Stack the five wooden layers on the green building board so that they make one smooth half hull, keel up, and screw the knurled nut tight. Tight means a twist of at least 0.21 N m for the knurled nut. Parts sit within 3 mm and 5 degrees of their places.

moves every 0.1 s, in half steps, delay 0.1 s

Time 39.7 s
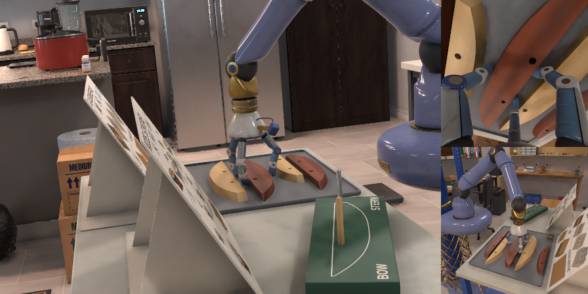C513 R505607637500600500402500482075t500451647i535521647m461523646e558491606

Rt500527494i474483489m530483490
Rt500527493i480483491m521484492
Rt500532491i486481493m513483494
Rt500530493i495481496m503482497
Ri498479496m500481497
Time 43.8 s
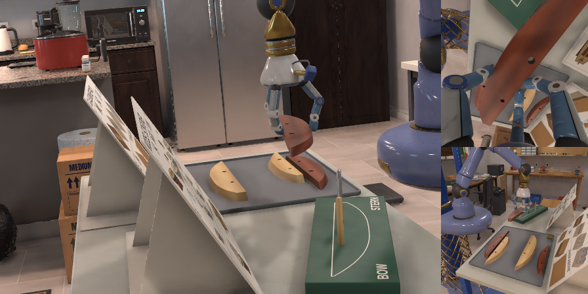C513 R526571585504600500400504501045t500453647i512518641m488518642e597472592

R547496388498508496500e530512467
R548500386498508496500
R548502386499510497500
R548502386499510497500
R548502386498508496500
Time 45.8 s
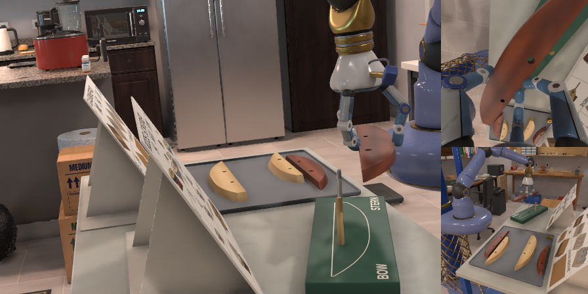C513 R549567523507600498402507517045t500453647i512518641m488518642e608486571

R451518477
R471516487
R489516495
R498510499
hold
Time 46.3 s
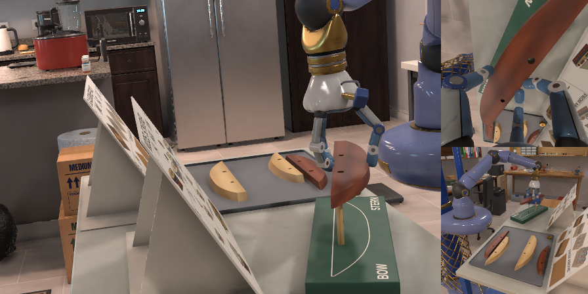C513 R539573517508600500402507518045t500453647i512518641m488518642e598495565

R500500500
hold
hold
R494500506
R491502511
R495504509
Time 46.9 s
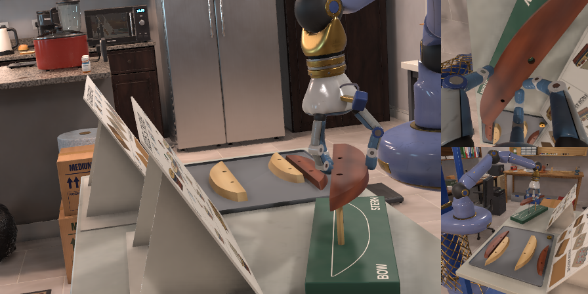C513 R538574518507600500402507518045t500453647i512518641m488518642e598495565

R498506503
R500506500
R500504500
R500504500
R500504500
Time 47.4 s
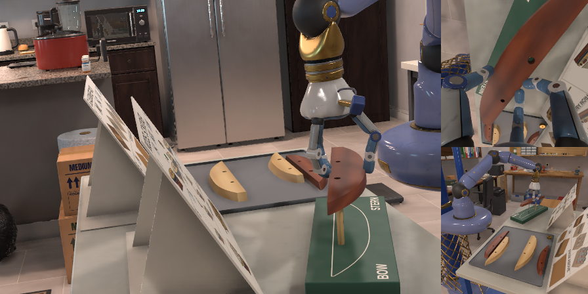C513 R538576518507600500402507517045t500453647i512518641m488518642e598495565

hold
hold
hold
R499504502498500499500
R499510502
R499510502
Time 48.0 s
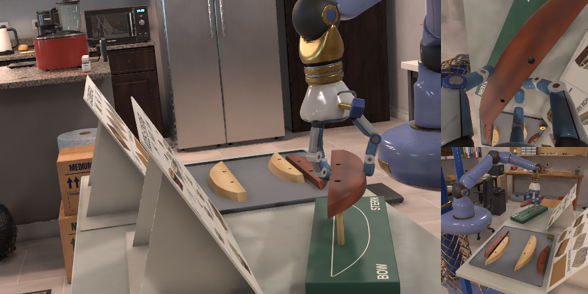C513 R538577519508600499402508517045t500453647i512518641m488518642e597495565

R502508501
R500504500
R500502500
R500502500
hold
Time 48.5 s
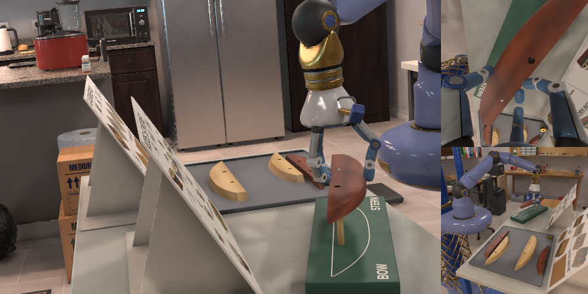C513 R538579518508600499402508517045t500453647i511518641m488518642e597496564

R502502501
hold
hold
R499500502
R497502501
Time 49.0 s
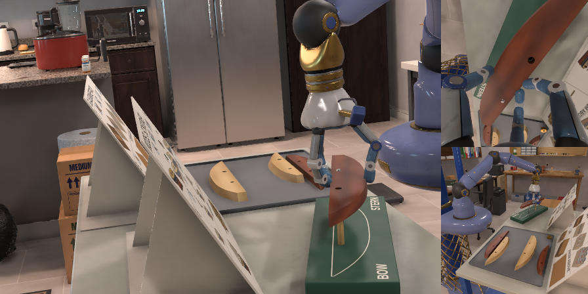C513 R538580519508600499402508517045t500453647i511518641m488518642e597496564

R498502499
R500502500
hold
hold
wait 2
R502514501499500502500e507506492
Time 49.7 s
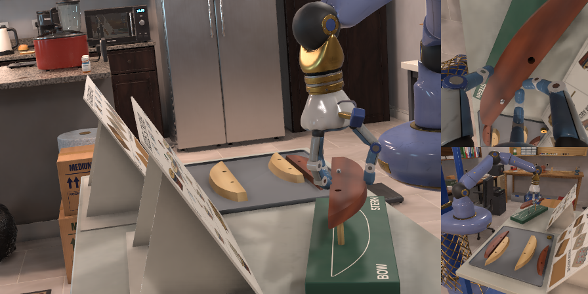C513 R538581519508600499402508517045t500453647i511518641m488518642e597497564

R502532501498500503500
R499546502
R499554502
R499556502
R501552503
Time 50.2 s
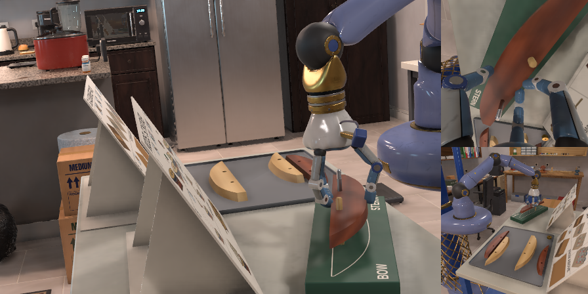C513 R538590519506600498402507517045t500453647i511518641m488518642e598500562

R500536500
R500524500
hold
hold
hold
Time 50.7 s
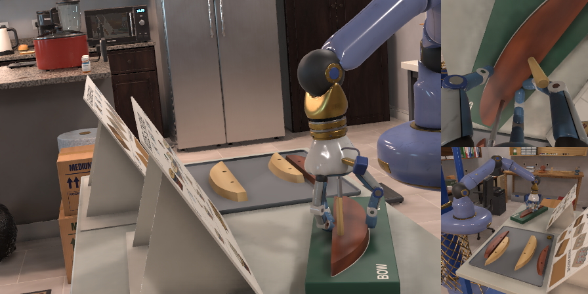C513 R538599519507600498402507517045t500453646i511519641m489519642e596503560

R500502500t500515498i496494498m504494498
Rt500501500i499500500m501500500
Rt500499500i501500500m499500500
R499502502t500498500i502500500m498500500
Rt500498500i503500500m497500500
Rt500498500i504501501m496501501
Rt500492500i517506503m483506503
Rt500487500i531509504m469509504
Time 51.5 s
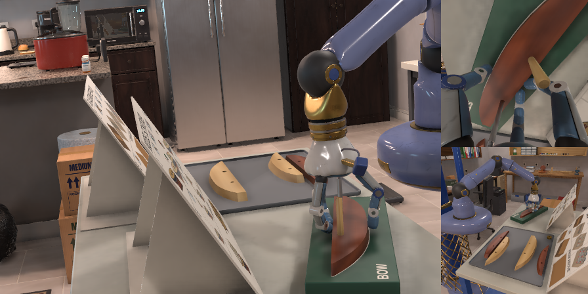C513 R538599519506600498402507517050t500449647i513520641m487520642e596503560

Ri530507504m471507504
Rt500495500m479504502
Rt500501500i510501501m489502501
Rt500504500m492501500
Rt500505500m493501500
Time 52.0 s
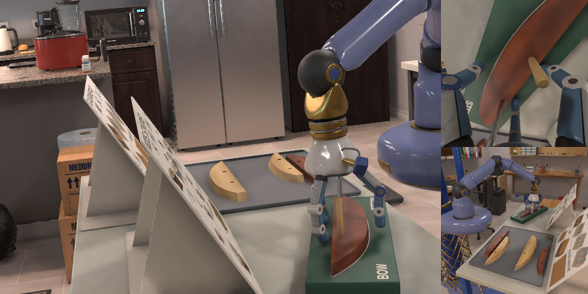C513 R538599519506600498402506517096t500437647i545528646m456527646e596503560

Rt500505500i502500500m494500500
Rt500505500m496500500
R500500500i502500500
Ri502500500
Rm499500500
R500498500m501500500
R500496500
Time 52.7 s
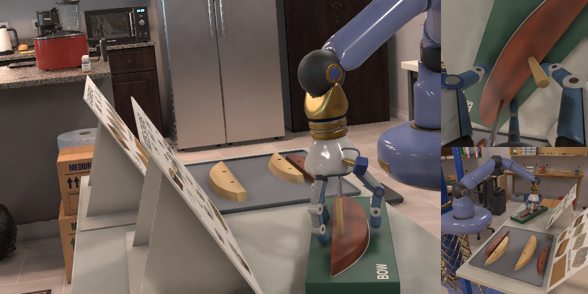C513 R538599519506600498402506517096t500445647i548527647m449528646e596503560

R500488500m502500500
R500478500i499500500m502500500
R500454500m502500500
R500424500e512472514
R500400500e514466520
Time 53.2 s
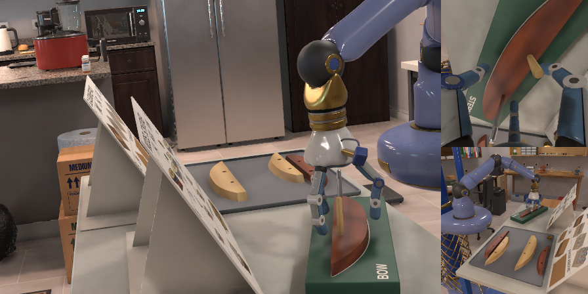C513 R538591519506600498402506517095t500445647i548527647m451528646e598499562

R499390502e509464524
R490406524501516498500t500501500i497498500m503498500e507464527
R476440563502544501500t500505500i492496500m508495500
R463472592502566501500t500501500i498499500m503499500
R458490603502576501500i502501500m499501500
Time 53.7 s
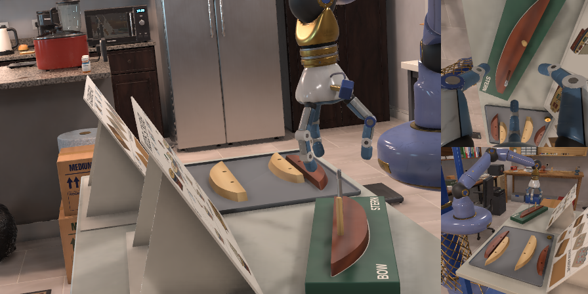C513 R535570525505600497406506532090t500446647i545526647m454526646e600490568

R456502607504580500500i504502500m497502500
R457508609504580500500e497492510
R458514608503578502500t500501500i500501500e492500502
R457518605503576502500t500501500
R457524605504576500500i499500500m500499500
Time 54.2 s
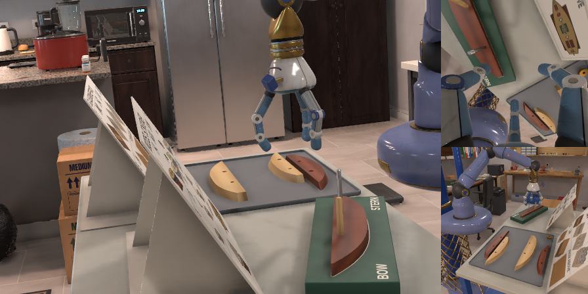C513 R522571557501600495459505591091t500447647i546527647m454527646e598486573

R457528605504574500500
R458530603504572500500t500503500i497498500m503498500
R458532603504574500500t500506500i492495500m508496500e455530494
R458534603503576502500t500502500i498498500m503499500e448536494
R458534603502576501500t500499500i501500500m499501500e442536500
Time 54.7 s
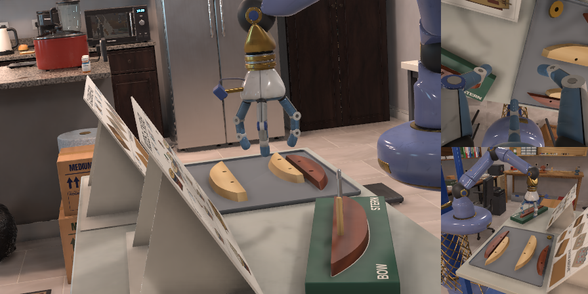C513 R511579586499600497529503596082t500451647i542525647m458524646e585492573

R458532603503576499500t500498500m497502500
R458532603503576499500
R459534602503576499500
R459534602503576499500
R460532600503568499500t500501500i499500500m501500500e428548534
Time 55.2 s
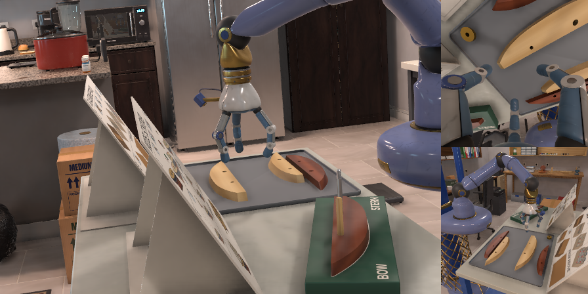C513 R501587611500600499581501558086t500449647i544525647m456525646e570501576

R462530596500556500500e433546541
R469528577502536501500
R482526545502516501500
R491518518
R497508505
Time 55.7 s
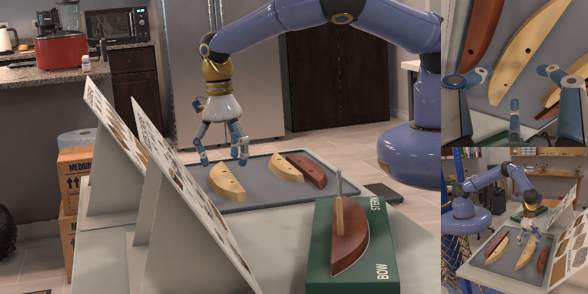C513 R492596633501600500598499518085t500450647i543525647m457526647e554511586

R501502503
hold
hold
hold
R501516498
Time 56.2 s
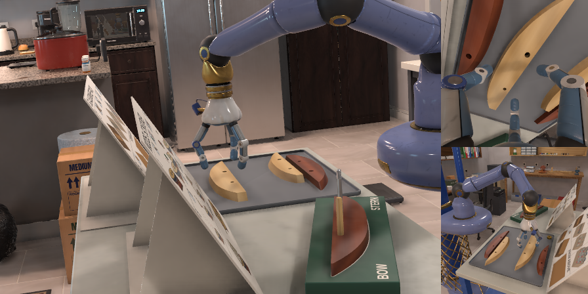C513 R492597634500600500598500518084t500450647i543525647m457526647e554512586

R501532498
R501538498
R503538499
R501530498499500502500
R500518500
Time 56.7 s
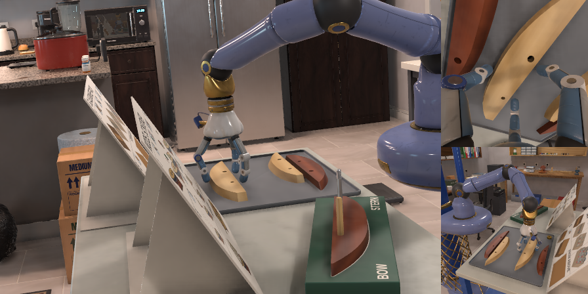C513 R492606634500600500598500518084t500450647i543525647m457526647e552515586

R500508500
hold
R500502500t500503500i498498500m502498500
Rt500505500i496497500m504497500
Rt500505500m504497500
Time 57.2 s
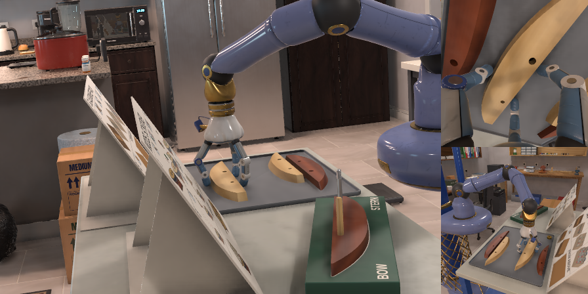C513 R492607634500600500598500518083t500451647i543525646m457525646e552516586

Rt500505500i496497500m504497500
Rt500505500i496497500m504497500
Rt500500499i496497500m504497500
Ri496497500m500500501
Ri496497500m499500500
Ri496497500
Rt500500501i496497500
hold
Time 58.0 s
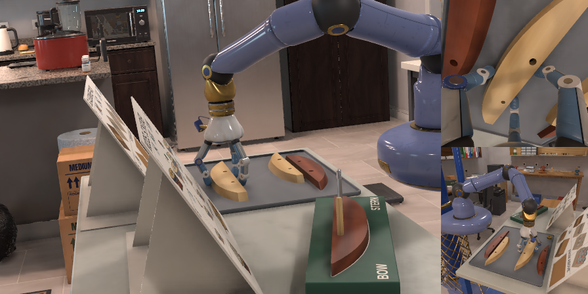C513 R492607634500600500598500518074t500454646i538522646m461522647e552516586

Ri496497500
Rt500505499i495497499m506497499
Rt500515497i484491496m518490496
Rt500524494i474485491m528484491
Rt500525494i475483490m525483491
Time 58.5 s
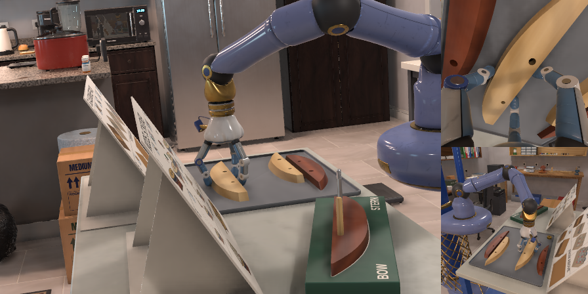C513 R492607634500600500598500518067t500455646i533521646m465521646e552516586

Rt500530491i481481491m517482492
Rt500531491i492481494m507482495
Rt500529492i489484493m511485493
Ri491484494m510485494
hold
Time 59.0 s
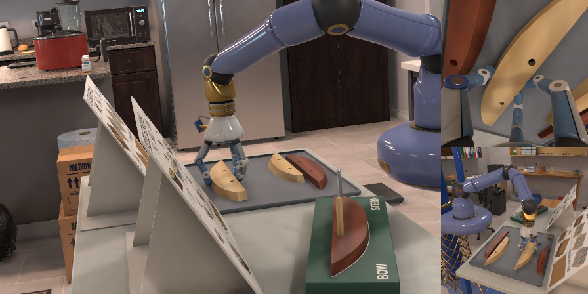C513 R492607634499600500598501518046t500455646i514519642m484519642e552516586

hold
Ri496483495m504484495
hold
Ri497482495m502484496
hold
Ri498482495m502483496
hold
Ri498481495m501482496
hold
R500498500
R500492500i499480495
R500484500
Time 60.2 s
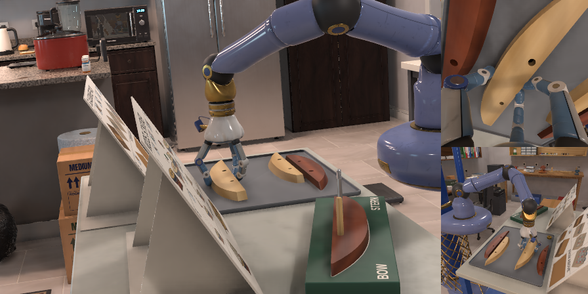C513 R492607634500600500598500518043t500455646i511518641m488518641e552516586

R500478500i500480496m500482496
R500474500e505494496
R500472500
R500480500m499482497
R499488502
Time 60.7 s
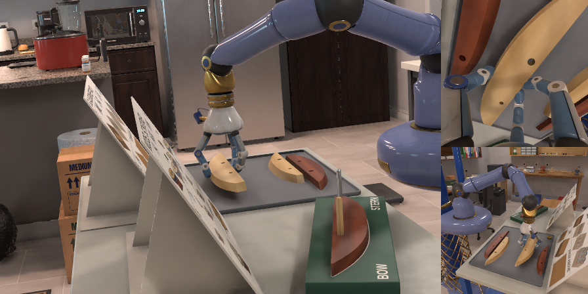C513 R492601633500600500598500518043t500454646i511518641m488518641e553514586

R499494502
Ri501480496m499481497
hold
hold
R502472497
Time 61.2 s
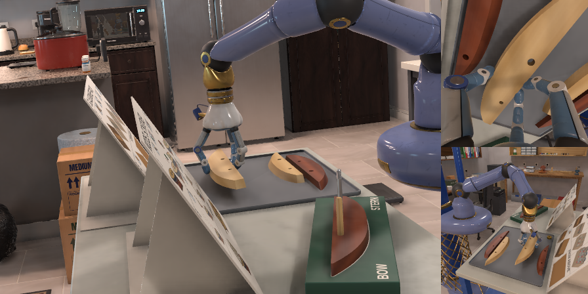C513 R492600634500600500598500518043t500454647i511517641m488517642e553513586

R505442491i502480496m498481496
R512418477500496500500
R519410460500486500500e546454479
R528424447500462500500i503480497m497481497
R532446435498440499500
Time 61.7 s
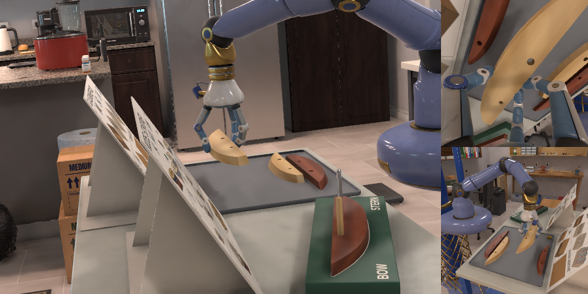C513 R494584629499600500597501522042t500454647i511517641m488517642e560504583

R536466426498428499500
R541476417497426501500
R545482410497426501500e569464479
R545484410498428499500
R543486409498428499500i503480496m496481496
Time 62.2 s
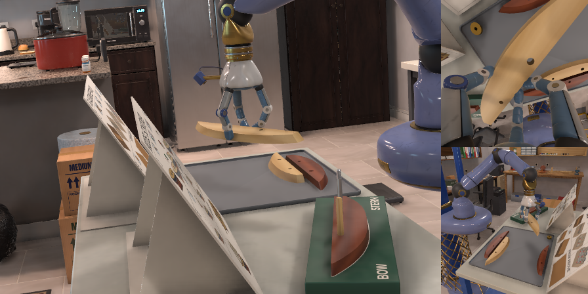C513 R504575608498600498565502576043t500454647i512517642m487517642e578492578

R542488408497428501500
R541490406498428499500
R538492406498428499500
R537496405497428498500e533488496
R537498405497428498500i504480496m497481497e526494495
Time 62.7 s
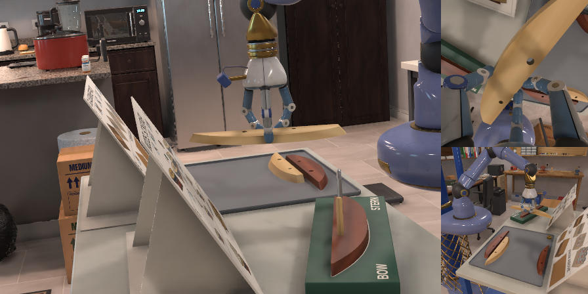C513 R517572580500600497494503600043t500453647i512516642m486516642e595484576

R535498404497428498500e522496495
R535498404497428498500
R533500403498428496500
R533502403498428496500
R533502403497428498500
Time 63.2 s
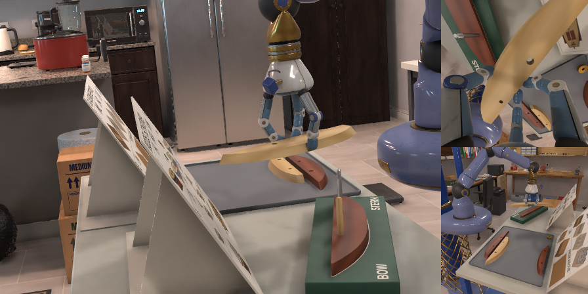C513 R525571556504600497437505577044t500453647i513516642m485516642e598484574

R533500403497428498500e501520479
R533500403498430496500e498526476
R533502403498438496500e495530474
R531504411498462499500
R527506421
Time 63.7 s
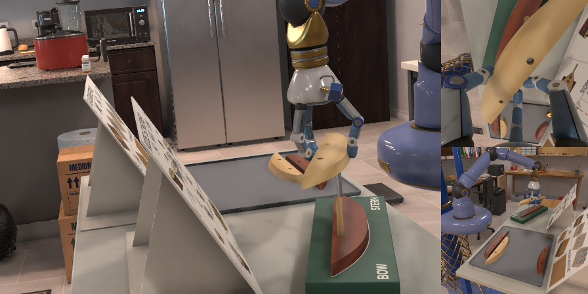C513 R535572529507600500403507522044t500453647i513516642m485516642e598490568

R517510449i492486494m508487494
R506516478
R503512495
R501506498
hold
